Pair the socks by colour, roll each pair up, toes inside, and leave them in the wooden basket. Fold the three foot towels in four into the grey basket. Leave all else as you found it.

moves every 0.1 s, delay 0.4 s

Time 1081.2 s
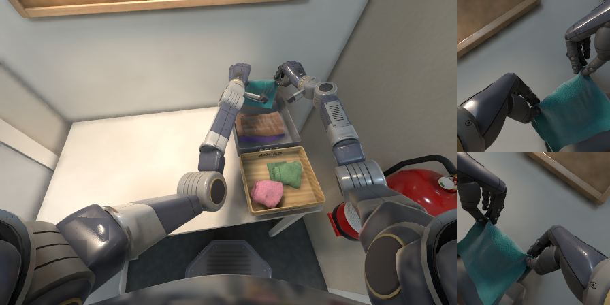C558 R549623417469573561468432566002t516531624i521549625m505549627r487547622l473549609e579606292 L515623414514573567486568428004t511471624i519454624m504451627r487453622l472452610e483605286 E500558

hold
hold
hold
hold
hold
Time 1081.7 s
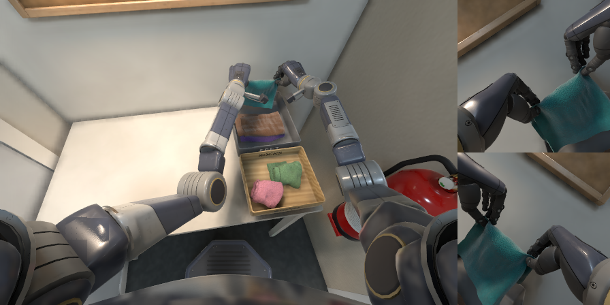C558 R549623416469573561468432566002t516531624i521549625m505549626r487547622l473549609e579606292 L515623414514573567486568428004t511471624i519454624m504451627r487453622l472452610e483605285 E500558

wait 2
Re492502502
Re486505502
Re484505502
Re485504503
Re485503503
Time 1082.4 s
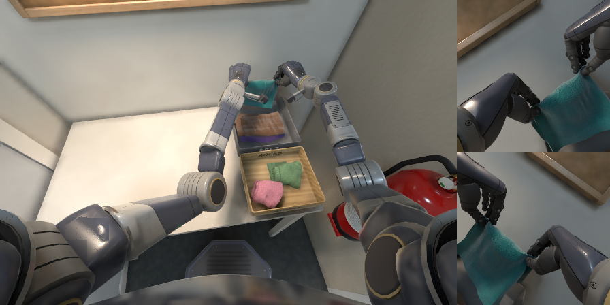C558 R549623416469573561468432566002t516531624i521549625m505549627r487547622l473549609e579606292 L515623414514573567486568428004t511471624i519454624m504451627r487453622l472452610e483605285 E500558

Re487502503
hold
hold
hold
hold
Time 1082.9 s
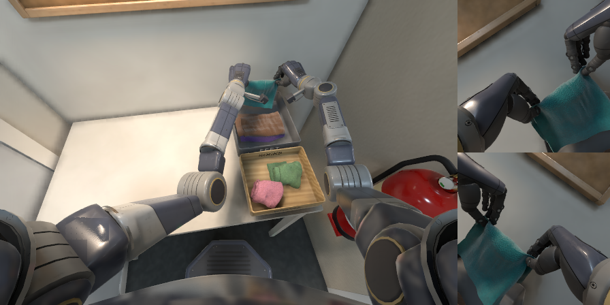C558 R549623416469573561468432566002t516531624i521549625m505549626r487547622l473549609e571609292 L515623414514573567486568428004t511471624i519454624m504451627r487453622l472452610e483605285 E500558

hold
R499501502 L497501503
R499503506501500500500 L496503506
R498504507 L496504507501499500500
R498505506 L497506506e522469509
R500505505501501500500 L501506504e517467512
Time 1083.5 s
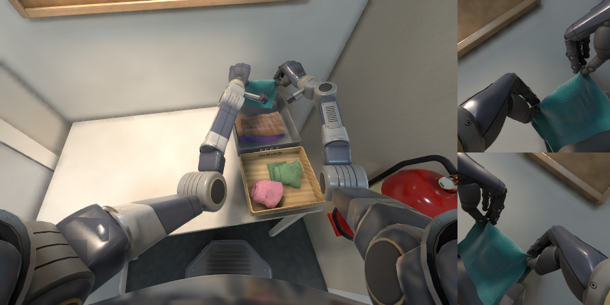C558 R549623417469573561468432566002t516531624i521549625m505549627r487547622l473549609e570609292 L515623414514573567485568428004t511471624i519454624m504451627r487453622l472452610e483605285 E500558

R499506505501501500500 L499507503500500500500e507473514
R499508504501501500500 L499507502501501499500e499480514
R498507499500501499500 L498506499500500499500e497491508
R499506494498501499500 L498506495498500500500e498502500
R501505488497500499500 L499507488496501501500e500513492
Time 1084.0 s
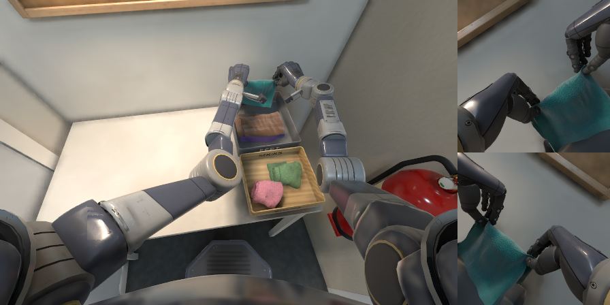C558 R549627421469572562469431565002t516531624i521549625m505549627r487547622l473549609e567606296 L515627418513573567486569429003t511471624i519454624m504451627r487453622l472452610e491593290 E500558

R502504485497500499500 L498505484496501501500e497525485
R501504485498500498500 L496501486498499501500e486533487
R500502488498500499500 L498500487499499500500e478534490
R499501490498500499500 L500502488498500499500e479525493
R500503489498500499500 L501503488498501499500e485517495
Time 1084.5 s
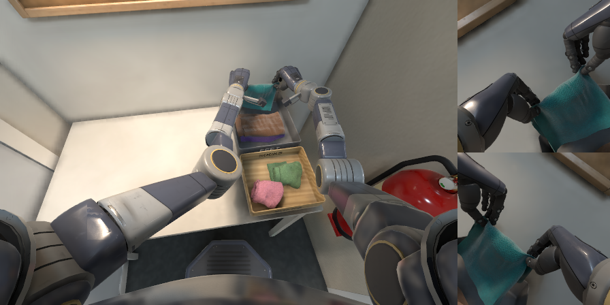C558 R549631420471574561469433567002t516531624i521549625m505549626r487547622l473549609e567607295 L516631417514575565485567427004t511471624i519454624m504451627r487453622l472452610e492591290 E500558

R501504488498500499500 L501503487497501500500e489513494
R501505486497499498500 L502504485496501501500
R501505486496499498500 L502505485496501501500
R501506486496499498500 L501506486496500500500
R500507487496499498500 L500507487496500500500
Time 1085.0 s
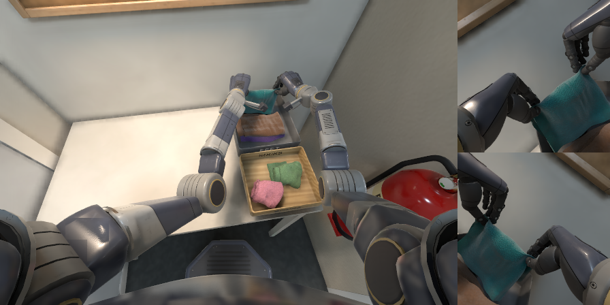C558 R550634413472577557467437570002t516531624i521549625m505549626r487547622l473549609e570611290 L516634410513578562484563424004t511471624i519454624m504451627r487453622l472452610e483606285 E500558

R500507488496499498500 L501507487496500501500
R501506489496500498500 L501507487495500501500
R500505490496500498500 L501505489496500501500
R500504491497500499500 L500504491497500501500
R500503493498499499500 L499503493
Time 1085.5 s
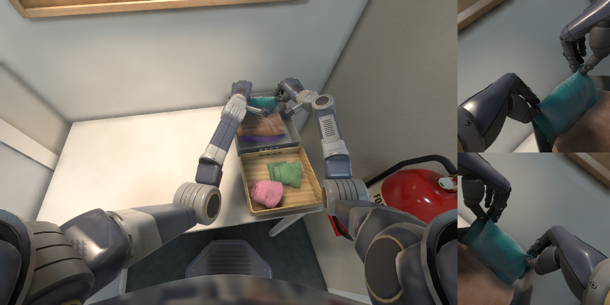C558 R551638406475582551464443574002t516531624i521549625m505549626r487547622l473549609e572615285 L517638403512582555483557419004t511471624i519454624m504451627r487453622l472452610e480611280 E500558

L499501496499500500500
R499499499
hold
hold
hold
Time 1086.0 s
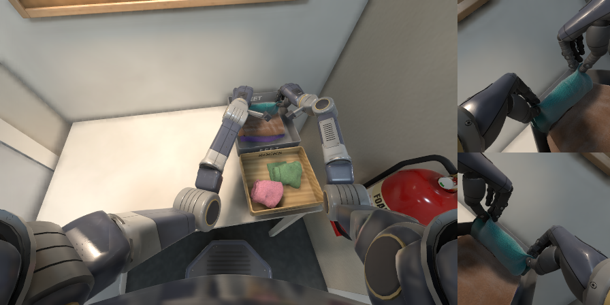C558 R552641402476586546462448577002t516531624i521549625m505548626r487547622l473549609e572616283 L518641399511586550482552416004t511472624i519454624m504451626r487453622l472452610e480613278 E500558

hold
L497498499
hold
hold
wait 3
R499501496499501499500 L499501496499500500500
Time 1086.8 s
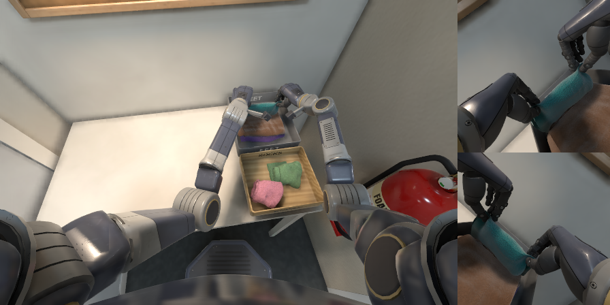C558 R552641402476586546462448577002t516531624i521549625m505548626r487547622l473549609e573616283 L518641399511586550482551416004t512472624i519454624m504451626r487453622l472452610e480614278 E500558

R500504492497501499500 L499504493497500500500
R501506489496500498500 L500506489496501501500
R501508487496499497500 L501508487495501501500
R501509486495500497500 L501510485494500501500
R501510485494500497500 L501510485494500502500
R501510484494500497500 L501510485494501502500
R501511484494500497500 L501511484494501501500
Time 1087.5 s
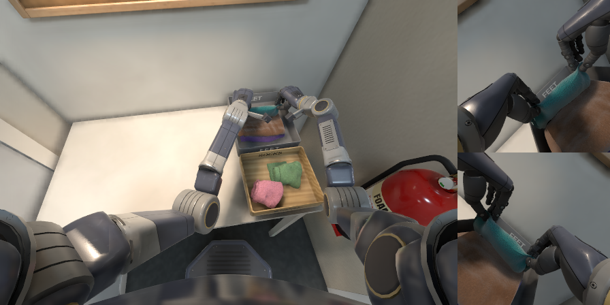C558 R552643399478588542461453579002t516531624i521548625m505548626r487547622l473549609e573617281 L518643395511588546481547414003t512472624i519454624m504452626r487453622l472452610e479614277 E500558

R501510485494500497500 L501511484494501501500
R501510485495500497500 L501510485494500501500
R501511485495500497500 L501510485494500502500
R501510485495500498500 L501511484494500502500
R501510485495500498500 L501510485495500501500
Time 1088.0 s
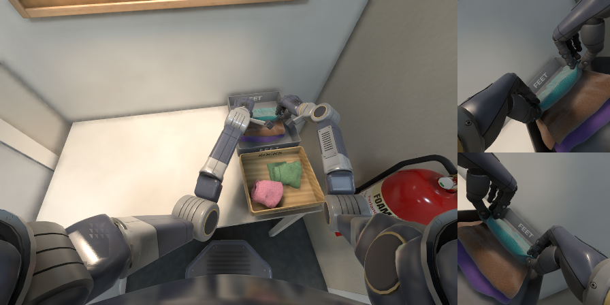C558 R553650391483593532459464584002t516531624i521548625m505548626r487547622l473549609e573620277 L520650387509593535479536409003t512472624i519454624m504452626r487453622l472452610e479616273 E500558

R501509486495500497500 L501509487495500501500
R501507489496500498500 L500507490496500501500
R500505492497499499500 L500505492497500500500
R500503496 L499503495498500500500
R500501498500500499500 L499501497
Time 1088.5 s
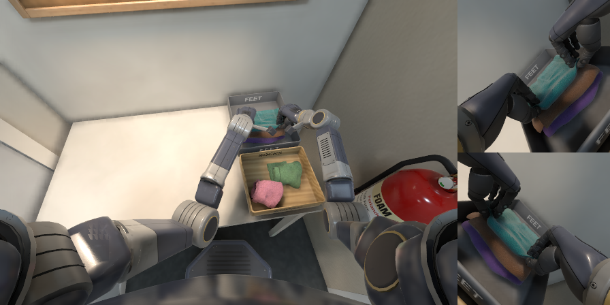C558 R554656383488596523458474587002t516530624i521548625m505548626r487547622l473549609e572622273 L521656379506597525478526406003t513472624i519454624m504452626r487453622l472452610e479618270 E500558

R500499499
hold
hold
hold
hold
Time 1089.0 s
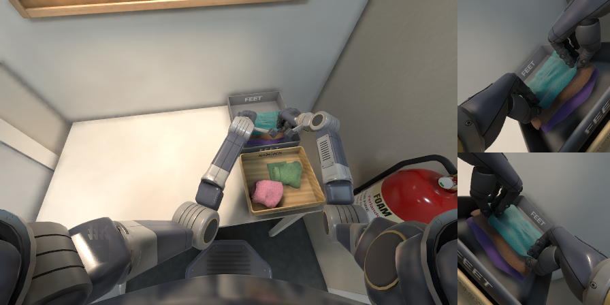C558 R555658380489597520457477587003t516530624i521548625m505548626r487547622l473549609e572623271 L521658377506597522478522405003t513472624i519454624m504453626r487453622l472452610e479618270 E500558

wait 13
Lm501505497l500499500
Rt500511497i500498499m499501499r500506501l499506501 Lt503487497i501500500m500498499r500494501l500495500
Rt499501499i500512502m499513500r499514501l498513501 Lt502497499i502486502m500490499r499482502l498481501
R500500499t499495500i500520501m500518500r500518501l499519500 L499500498t502504500i502478501m500477502r500482500l499481500
Rt499492500i500519500m500515499r501512499l500513499 Lt501506500i501480499m500481500r501488499l500487500
R498499499i500517498m500511499r501508499l501507499 Lt500506500i501485498r501492498l501493499
Rt500497500i500511498r500506499l501505499 L499499500i500495500m500495498r500495499l501496499
Ri500508499m500502500r500504500l501504500 Lt500501500i500500501m500499500r500497500
Ri500504500 Lm500501500
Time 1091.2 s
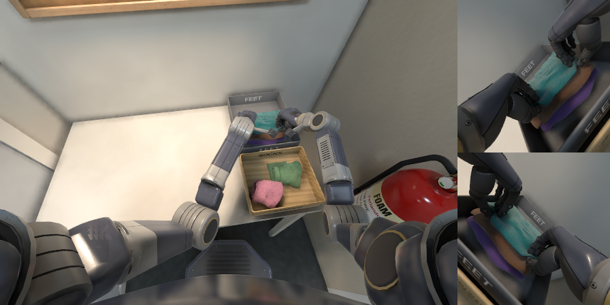C558 R555658380490597520457477587008t515532624i521554626m504556626r487557622l471558610e572623271 L521658376505598521478522405009t515470624i520446626m504446625r487441623l471440610e479618269 E500558

R499499498i500501501 L499499498
R499500497i500499501 L500499497
R499500497i500498501 L500500497
R499500497i500497501 L499500497
Ri500497500
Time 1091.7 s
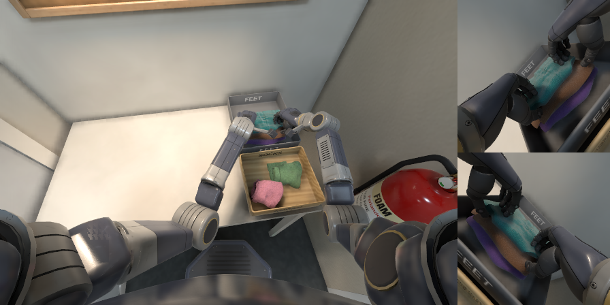C558 R555658380490597520457477587033t515524624i521575624m504569625r488570621l472572609e572623271 L521658376506598521478522405031t515476624i521430625m504430625r488430622l472429609e479618269 E500558

Ri500496500 L499499498
R499499498
Ri500497500
hold
hold
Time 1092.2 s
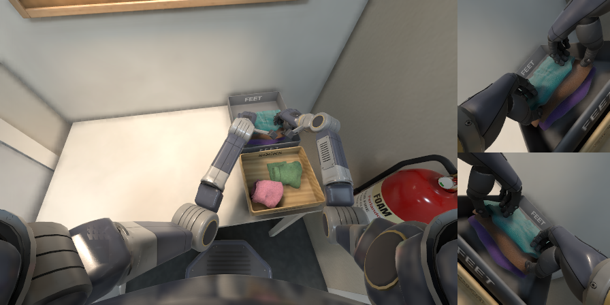C558 R555659379490597520457477587032t515524624i521573625m504569625r488570622l473572609e572623270 L521658375506598521478522405031t515476624i521430626m504430625r488430622l472429609e479619269 E500558

R499495497 L499495497
R500491494 L500491494
R500487493 L500487492
R499483494 L499483493
R499480496i500501500 L498480496
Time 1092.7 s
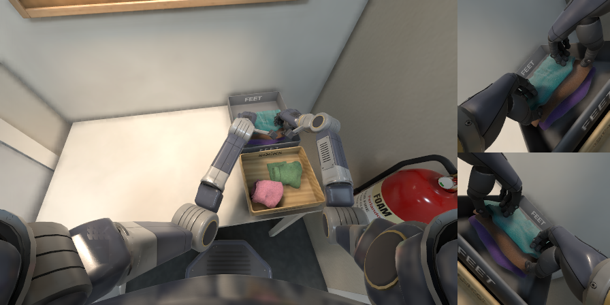C558 R555658379490597520457477587030t515524624i521569625m504569625r488570622l473572609e572623270 L521658375506598521478522405031t515476624i521430626m504430625r488430622l472429609e479619268 E500558

R498478498 L497479498501500500500
R497477499501500501500 L496478499
R497477499 L495478499501500500500
R497477500501500500500 L495477500
R496477500501500500500e507495506 L494477500501500500500
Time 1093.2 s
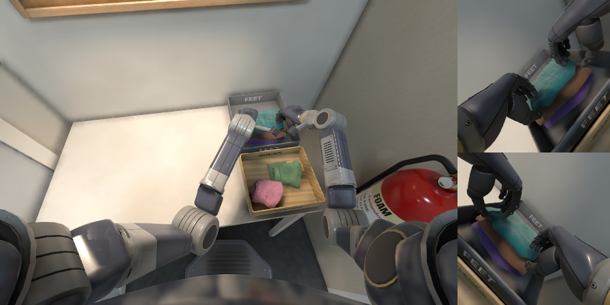C558 R555650376490597520457477587030t515524624i521569625m504569625r488570622l473572609e572624269 L521650373506597522478523405031t515476624i521430626m504430625r488430622l472429609e479620267 E500558

R496478500501500501500 L494478500501500499500
R497480500 L494480500501500499500
R496484500501500500500 L495484500501500500500
R497487501 L496488500
R498493500 L497493500
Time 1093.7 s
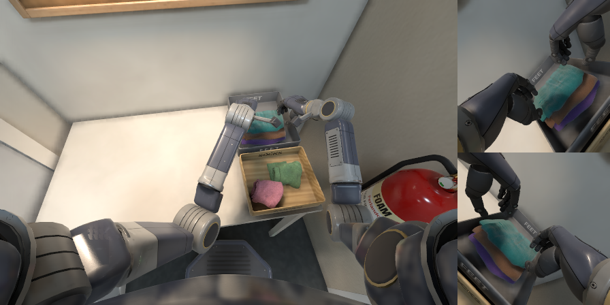C558 R554638377489597522457475587030t515524624i521570625m504569625r488570622l473572609e574622271 L519638373506597524478524406031t515476624i521430626m504430625r488430622l472429609e479619268 E500558

hold
hold
hold
hold
hold
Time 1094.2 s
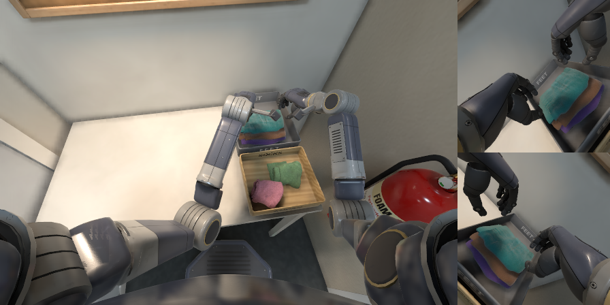C558 R553632377488597523457474587030t515524624i521570625m504569625r488570622l473572609e575621274 L517631374506597525478525406031t515476624i521430626m504430625r488430622l472428609e480618269 E500558

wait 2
R494497497t500491500i500509500m500510500r500510500l500509500 L492497496t500509500i500491500m500491500r500491500l500491500
R489495494t500483500i500518500m500517500r500513501l500518500 L485495493500501500500t500517500i500483500m500483500r500487500l500482500e497504495
R484493491500501500500t500476500i500524500m500522500r500521500l500519498 L477493489t500524500i500477500m500481501r500479500l499478498
R480490490t500474500i500522501m500524501r500522500l501517495 L472491486500501500500t500524500i500478500m500477501r500479500l500479494
R477489488500501500500t500480499i500518499m500520500r500523499l500514493 L467490486500501500500t500520498i500481498m500479499r500478500l501486494
R476489487500501500500 L465490485t500511498m500486499l501492496
R476490487500502500500m500505499 L465491485500502500500r500492499
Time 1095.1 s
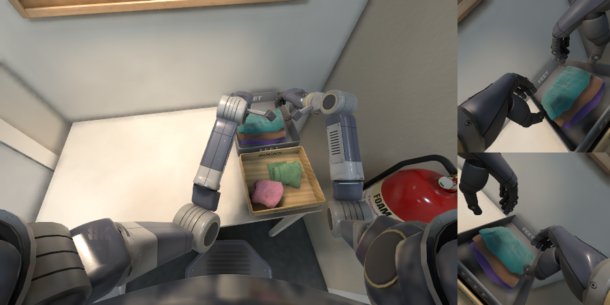C558 R550631376488597523457474587056t515512624i521583626m504582625r488581622l472587610e575621273 L513630372506597525477525406055t515488624i521417626m504418625r488420622l472414609e479619268 E500558

R475491487 L465492485m500498500
R475492487500501500500i500501500l499504498 L464493484500501500500
R476494487500501500500 L464494484500501500500
R476495487500502500500 L465495485499502500500
R475496487 L465496485
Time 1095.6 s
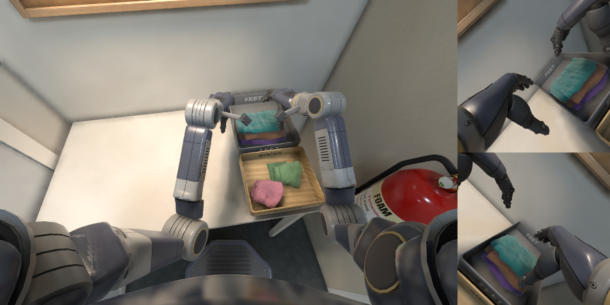C558 R538625369489597523460474588096t515488623i521605624m504606625r488607621l473600604e571623272 L495625364507597525475526407096t515512623i521395624m504394625r487394622l472396603e472624264 E500558

R475497487500502500500 L464498485500501500500
R476498487500503500500 L465499485500501500500
R476498487500503500500 L464498485500502500500e494502496
R476498487500503500500 L464498485
R476498487500503500500 L465499485500501500500
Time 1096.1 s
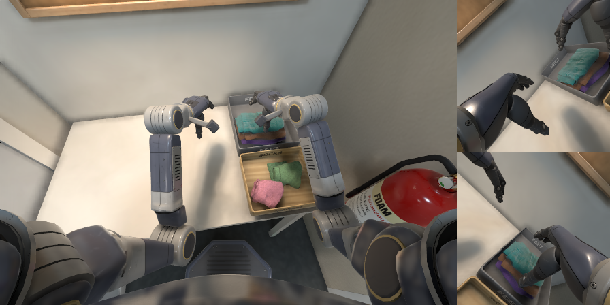C558 R526623363489597524462474589096t515488623i521605625m504606625r488607621l472604602e567625270 L478622357507597524473526407096t515512623i521394624m504394625r487393621l472396603e465627260 E500558

R476498486500502500500 L465499485499501500500
R476499486500503500500 L464499485499502500500
R476499487500503500500 L464499485
R476499486500503500500 L464499485500501500500
R476498486500503500500 L465499485500502500500
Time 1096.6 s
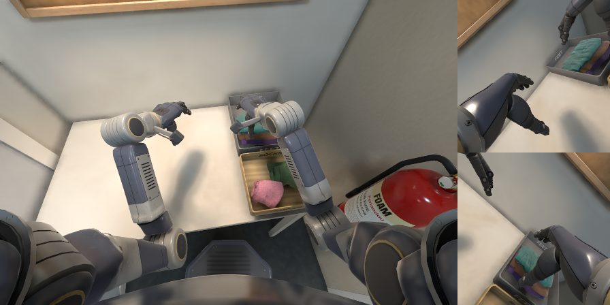C558 R511622356491597524468474591096t515488623i521605625m504606625r488607621l472604602e563626270 L457622348508597525470526408096t515512623i521394624m504394625r487393621l472396603e460629257 E500558

R476499486500503500500e494497508 L465499485
R477499487500502500500 L465499485500501500500
R479499488500502500500 L467499486500501500500
R480499488500502500500 L470499487500501500500
R484500490500502500500 L476500490499501500500
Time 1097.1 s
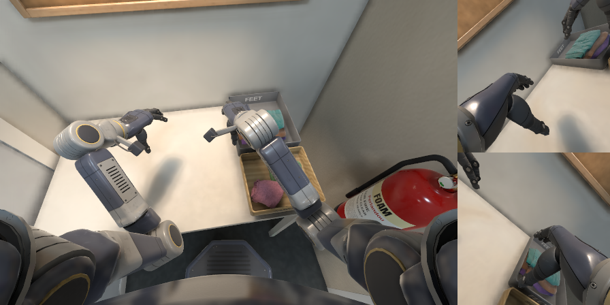C558 R498622349492597525473474593096t515488623i521605625m504606625r488607621l472604602e558626271 L437621340509597524467526409096t515512623i521394624m504394625r487393621l472396603e456629260 E500558

R488499493500502500500 L483500492
R494499496 L491499495e499497509
L498499498500500501500
hold
hold
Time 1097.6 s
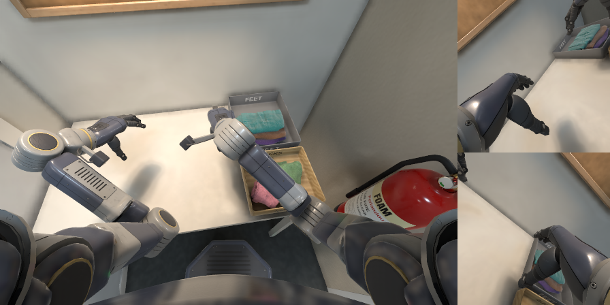C558 R488622343493597525477474594096t515488623i521605625m504606625r488607621l472604602e554624275 L421622334510597524465526410096t515512623i521394624m504394625r487393621l472396603e453627267 E500558

hold
hold
R501500499 L502500499
R502500499
hold
L501499499
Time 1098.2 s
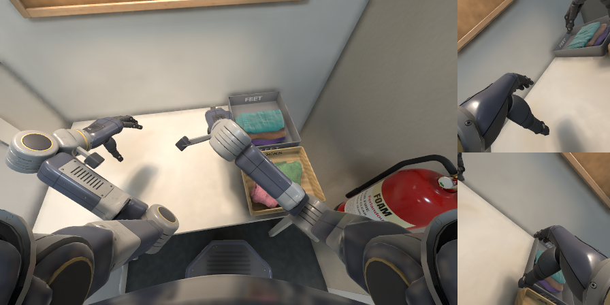C558 R487621343494597525478474594096t515488623i521605625m504606625r488607621l472604602e553624276 L419621333509597524465525410096t515512623i521394624m504394625r487393621l472396603e452626269 E500558

hold
hold
hold
hold
hold
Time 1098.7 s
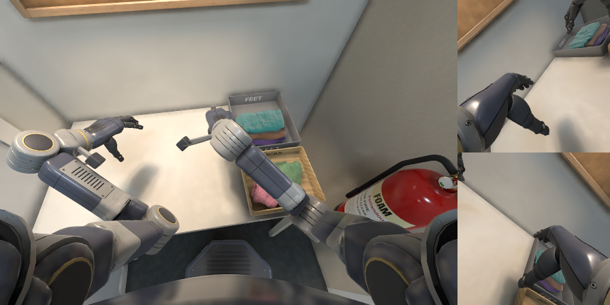C558 R487622343494597525478474594096t515488623i521605625m504606625r488607621l472604602e553624275 L420622333509597524465525410096t515512623i521394624m504394625r487393621l472396603e452627269 E500558

hold
hold
hold
hold
hold
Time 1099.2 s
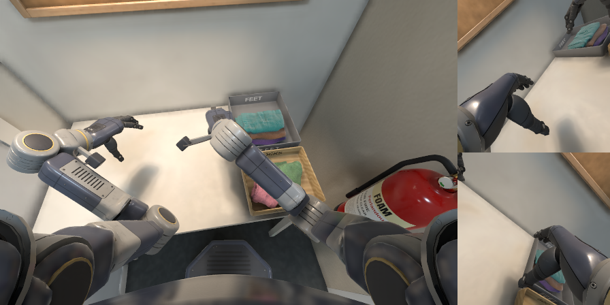C558 R487622343494597525478474594096t515488623i521605625m504606625r488607621l472604602e553624275 L420622333509597524465525410096t515512623i521394624m504394625r487393621l472396603e453627269 E500558

hold
hold
hold
hold
hold
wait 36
done
